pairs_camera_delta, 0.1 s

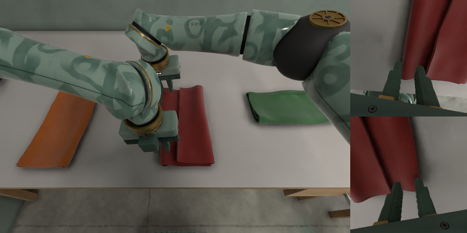R -29 -93 529, 15 41 90, -99 6 13, 20. L -35 78 403, 15 57 81, 99 -9 -12, 20. Base. Head 0 54. Camera 1225, 0 -58 -81

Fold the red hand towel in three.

R: position x=+0 y=+0 z=+0 | L: position x=+0 y=+1 z=+1 rotation rx=+0.0 ry=+0.0 rz=+0.1 | base forward=+0 left=+0 turn_left=+0.0 | head pan=+0.0 tilt=+0.1
